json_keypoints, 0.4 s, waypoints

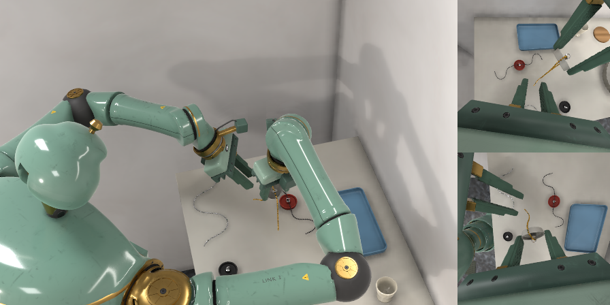R 493 -223 986, 4 19 -98, 87 -49 -6, 44. L 506 -143 962, 25 -51 -82, -90 -44 0, 25. Camera -287 -709 2184, 52 40 -76, 55 -83 -7
{"right": {"points": [488.3, -246.1, 1104.2, 465.0, -207.7, 988.5, 520.4, -238.7, 984.5]}, "left": {"points": [476.1, -81.8, 1060.8, 486.2, -153.2, 962.4, 526.2, -133.6, 962.3]}}

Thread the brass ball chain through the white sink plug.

{"right": {"points": [493.7, -248.8, 1104.7, 472.9, -213.6, 988.6, 521.3, -238.8, 985.2]}, "left": {"points": [472.4, -77.7, 1063.2, 483.3, -149.1, 964.8, 522.9, -129.2, 964.7]}}
